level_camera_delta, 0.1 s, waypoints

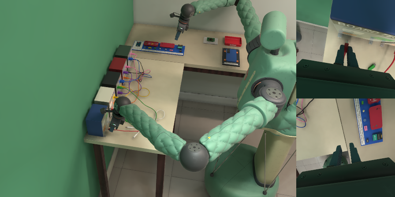R 207 1166 1872, -26 97 5, 19 0 98, 23. L -187 1321 1174, -33 94 6, 18 0 98, 10. Base. Camera 1366, 1 68 73, 100 -1 0

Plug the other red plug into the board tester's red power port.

R501500500500500501500 L493499503500500501490 B500500500
